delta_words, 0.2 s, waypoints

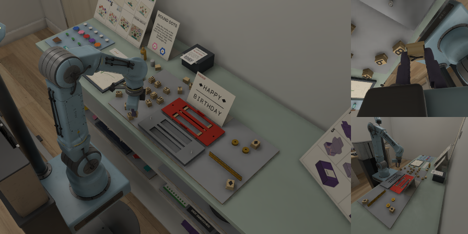R -164 997 948, -7 99 -11, -4 -12 -99, 23. Camera 1087, 0 74 67, 100 0 0

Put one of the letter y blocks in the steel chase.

R right 41 down 1 near 24 tipaway 4 cw 21 tipleft 3 close 10
